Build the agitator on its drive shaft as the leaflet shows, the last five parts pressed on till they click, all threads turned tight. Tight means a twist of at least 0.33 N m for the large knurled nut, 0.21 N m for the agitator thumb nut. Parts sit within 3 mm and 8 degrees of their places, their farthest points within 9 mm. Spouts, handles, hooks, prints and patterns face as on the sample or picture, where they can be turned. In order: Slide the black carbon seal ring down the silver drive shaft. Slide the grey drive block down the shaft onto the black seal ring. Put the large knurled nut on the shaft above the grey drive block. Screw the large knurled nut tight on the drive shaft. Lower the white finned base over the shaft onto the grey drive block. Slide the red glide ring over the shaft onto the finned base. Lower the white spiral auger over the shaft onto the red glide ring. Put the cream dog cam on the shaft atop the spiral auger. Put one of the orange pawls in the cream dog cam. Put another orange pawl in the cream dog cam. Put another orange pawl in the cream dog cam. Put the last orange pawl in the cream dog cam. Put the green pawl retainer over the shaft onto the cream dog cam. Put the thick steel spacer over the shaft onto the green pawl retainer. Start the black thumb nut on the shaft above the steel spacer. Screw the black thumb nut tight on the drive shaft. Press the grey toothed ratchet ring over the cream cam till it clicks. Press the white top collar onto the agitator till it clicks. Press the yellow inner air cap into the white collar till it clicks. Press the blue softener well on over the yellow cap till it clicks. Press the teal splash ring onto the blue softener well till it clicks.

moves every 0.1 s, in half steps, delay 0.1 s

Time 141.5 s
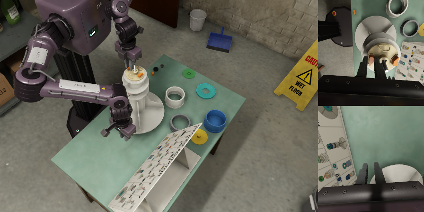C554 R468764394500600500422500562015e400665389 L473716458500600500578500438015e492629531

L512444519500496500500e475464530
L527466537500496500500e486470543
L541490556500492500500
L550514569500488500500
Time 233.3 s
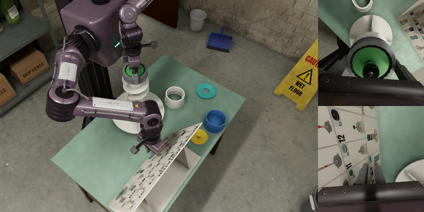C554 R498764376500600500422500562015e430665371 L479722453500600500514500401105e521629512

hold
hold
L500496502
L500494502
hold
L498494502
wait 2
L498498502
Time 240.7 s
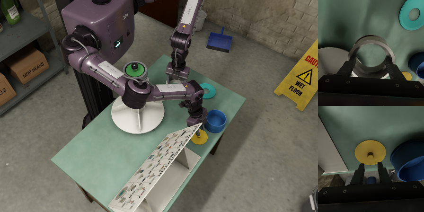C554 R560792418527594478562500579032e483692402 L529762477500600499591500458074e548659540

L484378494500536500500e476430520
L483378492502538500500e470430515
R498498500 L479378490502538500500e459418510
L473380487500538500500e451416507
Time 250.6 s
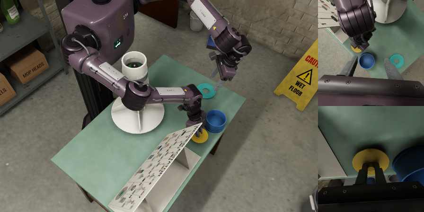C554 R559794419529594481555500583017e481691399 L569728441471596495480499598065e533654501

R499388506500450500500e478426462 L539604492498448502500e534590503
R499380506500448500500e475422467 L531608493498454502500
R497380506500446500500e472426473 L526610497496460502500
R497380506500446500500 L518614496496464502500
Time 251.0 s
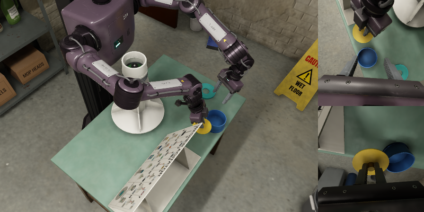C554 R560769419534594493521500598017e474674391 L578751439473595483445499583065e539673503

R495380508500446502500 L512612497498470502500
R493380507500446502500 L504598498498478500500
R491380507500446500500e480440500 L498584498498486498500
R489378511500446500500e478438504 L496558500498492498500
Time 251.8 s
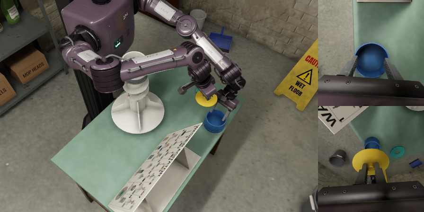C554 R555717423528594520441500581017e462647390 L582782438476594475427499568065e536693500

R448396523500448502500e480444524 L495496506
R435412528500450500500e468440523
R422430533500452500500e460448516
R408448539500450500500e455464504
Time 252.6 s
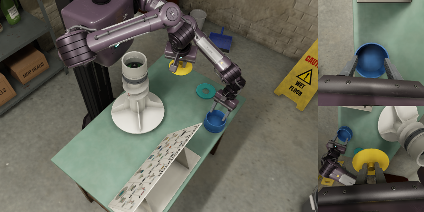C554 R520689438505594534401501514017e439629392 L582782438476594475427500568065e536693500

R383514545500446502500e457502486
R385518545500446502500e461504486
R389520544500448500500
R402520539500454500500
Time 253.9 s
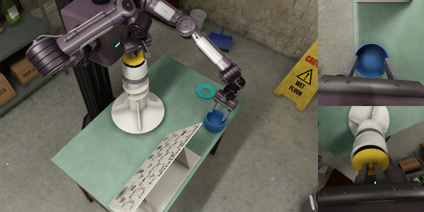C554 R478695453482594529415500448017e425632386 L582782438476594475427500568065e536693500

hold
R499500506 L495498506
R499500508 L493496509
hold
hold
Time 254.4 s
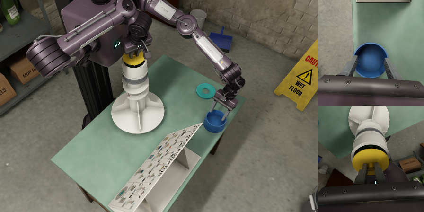C554 R478695454482594529415500448017e426632386 L581782438476594475427500568065e537692501

hold
R498500502
R498506502
R498514502
R498520502
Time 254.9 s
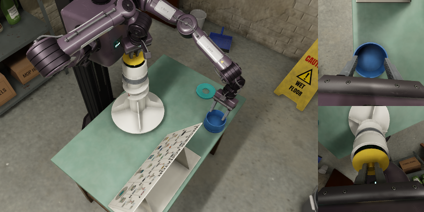C554 R478697454482594529415500448017e426633386 L581782438476594475427500568065e536692501

R498522502
R498522504
R500522504
R500518502
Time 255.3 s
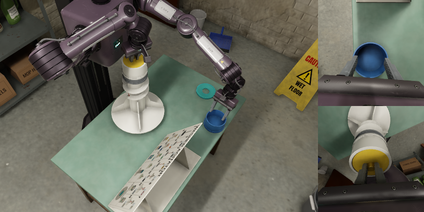C554 R478702454482594529415500448017e428635385 L581782438476594475427500568065e536692501

R498514502
R498508504
hold
hold
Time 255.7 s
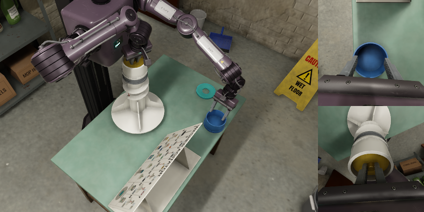C554 R478704454482594529415500448017e428635384 L581782438476594475427500568065e536692501

R498506504
R498512504
R496520504
R496526504
R495530506
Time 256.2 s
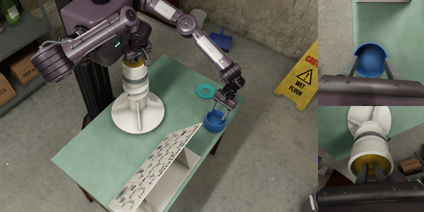C554 R478705454483594530415501448017e429636384 L581782438476594475427500568065e536692500

R493534505
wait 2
R496528504
R496522504
R496516504
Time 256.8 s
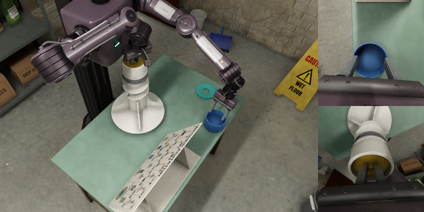C554 R478705454483594530415501448017e429636384 L581782438476594475427500568065e536693500

R496508502
R498504502
R498500502
R498498502
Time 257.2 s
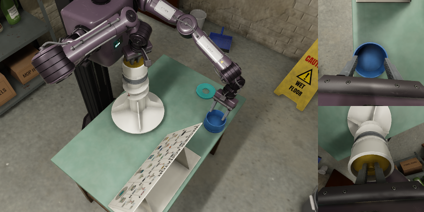C554 R478705454483594530415501448017e429636384 L581782438476594475427500568065e536693501

R498496502
R498494502
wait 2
R498496502 L495508506
R498500502500500502511 L495518506500498498500
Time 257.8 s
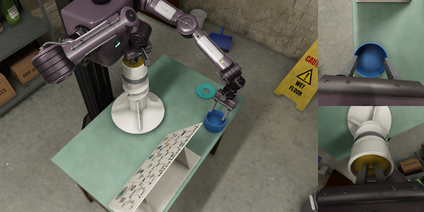C554 R478705454483594529415501448017e429636384 L582783438476594475426500568065e536693500

L496532504
L496540504
R498500504 L494540503
L496530504e494522501
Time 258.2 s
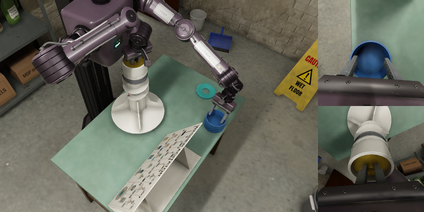C554 R478705454482594530415500448027e429636384 L581791438477594475426500567065e533699499

L496520504e499512506
L497512506498500500518e500510504
L495506506e496512504
Le498506500
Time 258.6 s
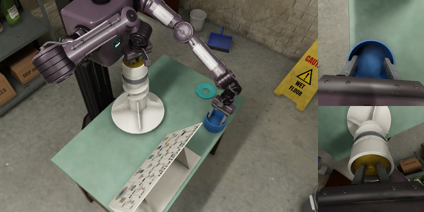C554 R478705454482594530415500448028e429636384 L581795438477594475426500568065e533701500

hold
hold
hold
hold
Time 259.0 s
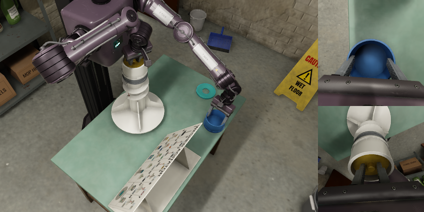C554 R478705454482594530415500448028e429636384 L581795438477594475426500568078e534701500

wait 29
R498498502 L496496504
R498484502 L496484504
R500468498 L496466504500502500500
R504462480496500498500 L495438506500508500500
R510464455494500495500e476476518 L493414507500512500500
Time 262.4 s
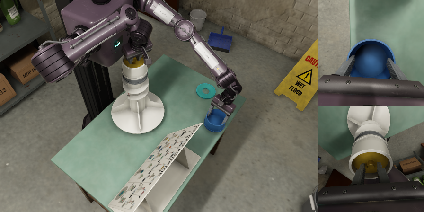C554 R479700453482594529415500448028e427634385 L581790438476594475427500569078e537694501

R519476426492500495500e474474520 L491392507500516500500
R528490400490500495500e473466528 L487380507500520500500
R531498384490500495500e481468528 L483378506500522500500
R532502379489500493500e494478522 L479378508500522500500
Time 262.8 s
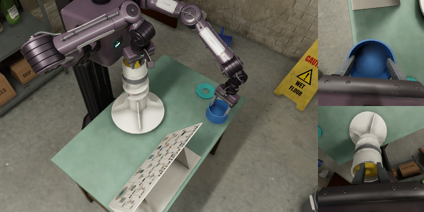C554 R484696434486596524414500448028e420628390 L580766439474594478437501578079e541675506

R532510380487500493500e507488513 L473378509502522500500
R532518380487500493500e516494506 L469378509502520502500
R529528382487500493500e520500498 L461382508500520502500
R529540386487500493500e525508492 L455384510500522500500
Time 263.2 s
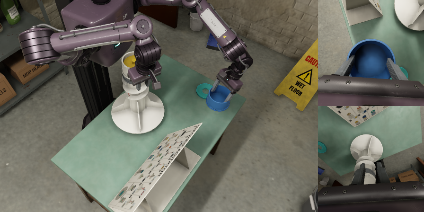C554 R491699407491598517414501448028e421627391 L574739440471594483450500587079e539656509

R528558396487498493500 L447386513500522500500
R525574406487500493500 L439392512500522502500
R519590424489500493500 L428398513500522502500
R516602441489500493500 L418406514502520502500
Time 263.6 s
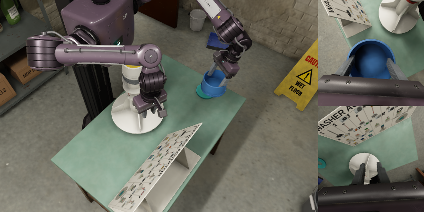C554 R496713385495600509415500448028e425633386 L562715442469594488466501594079e532640513

R510602463489500493500e518556462 L408414515502520502500
R506592482490500495500e514562461 L400424516500522502500
R503566494492500495500e511548473 L394436518500522502500
R500538500e506532482 L390448519500522500500e469456533
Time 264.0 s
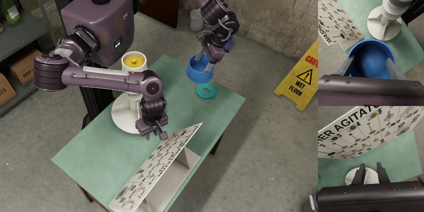C554 R498734377499600502415500448028e427644378 L542697445467594493481500598079e524627520

R500516504496500498500 L384458519500522500500e473464534
L379468520500520502500e483478527
L378478518500520502500e494492518
L378484516500522502500e501498508
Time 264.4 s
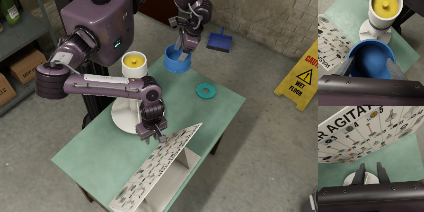C554 R498737377500600500415500448028e427647377 L516688449467594499498500600079e521622528

L378492516502522502500
R500500502 L380498518502520502500
L390504517500518502500
L406506515500516502500
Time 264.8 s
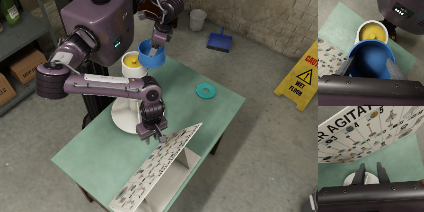C554 R498737377500600500415500448028e427647377 L490687452467594505514500599079e522623528

L433504512500512502500
L459502506500506502500
L480502504500502502500
hold
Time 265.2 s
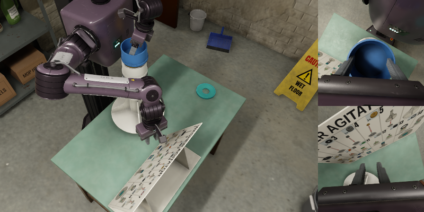C554 R498737377500600500415500448028e427647377 L477688454467594507521500598079e523624525

hold
hold
hold
hold
L500498502
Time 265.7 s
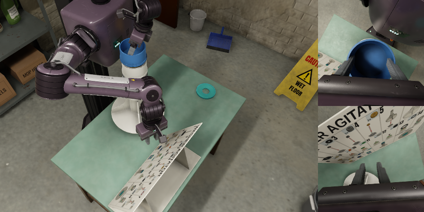C554 R498737377500600500415500448028e427647377 L477688454467594507521500598079e523625525

L502500502
L502500502
hold
hold
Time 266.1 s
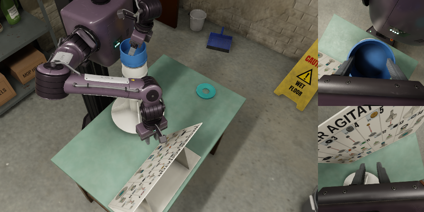C554 R499737377500600500415500448028e427647377 L478688454467594507521500598079e523624525

hold
L498504504
L498512504
L498516502
L500516502
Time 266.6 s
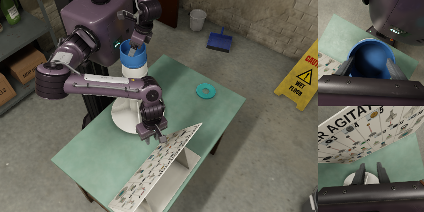C554 R498737377500600500415500448028e427647377 L477691454467594507521500598079e524626524

L500512504
L498510504
hold
hold
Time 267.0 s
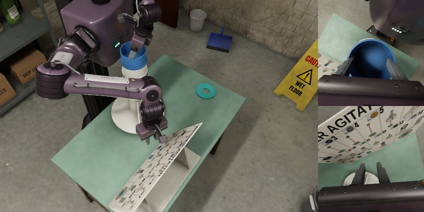C554 R499737377500600500415500448028e427646377 L477693454467594507521500598078e525627524

hold
L498508504
L498512504
L496520504
L496526504
L494532503
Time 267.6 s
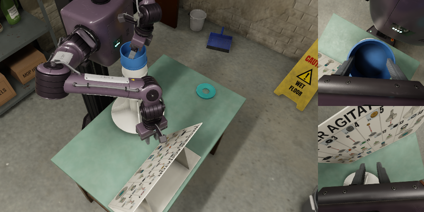C554 R499737377500600500415500448028e427646377 L477693454466594507521500598078e526627524

L494536503
L494536503
hold
hold
L494530503
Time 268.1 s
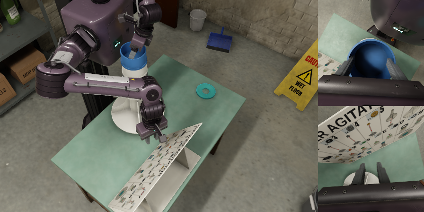C554 R499737377500600500415500448028e427647377 L477693454466594507521501598078e526627524

L496522504
L496516504
L498508504e500498502
L498504504
L498500504
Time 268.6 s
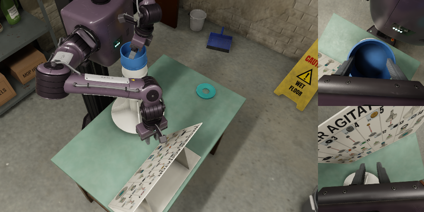C554 R499737377500600500415500448028e427647377 L477693454466594507521500598078e525627524

L498498504
L498496504
L498494504
L497492506
hold
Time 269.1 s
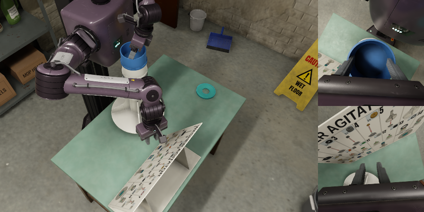C554 R498737377500600500415500448028e427647377 L477693454467594507521500598079e525626524

L500494504
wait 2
L500498504
L500500504500500500490
L500500504
hold
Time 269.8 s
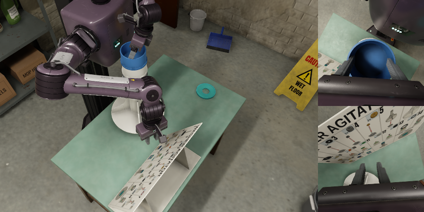C554 R499737377500600500415500448028e427646377 L477693454467594507521500598079e526627525

hold
hold
hold
L498498504
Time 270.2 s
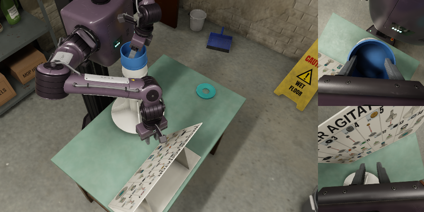C554 R498737377500600500415500448028e427646377 L477693454467594507521500598069e525627524

L498484504
L502468504
L510458503
L522456502498500498500
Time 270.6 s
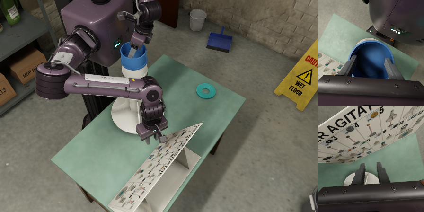C554 R499737377500600500415500448028e427646377 L478688454467594507521500598069e523624526

L552470503499500494500
L582488506499500490500
L602500508497500488500
L612506509497500488500
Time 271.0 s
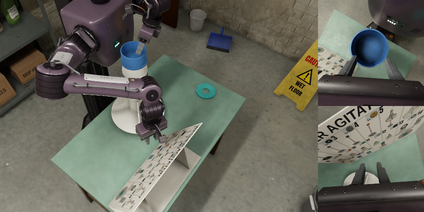C554 R498737377500600500415500448028e427646377 L492683454472596506521500598069e516618530

L615512513497500488500e471482505
L617516517497500486500e480488502
L614522521497500486500e494496499
L612528527497500486500
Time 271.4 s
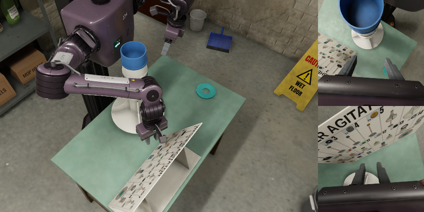C554 R499737377500600500415500448028e427646377 L518686456481598504521500598069e513615532

L609534535497500486500
L603540540497500486500
L592548549497500486500
L579554558497500486500e545528536
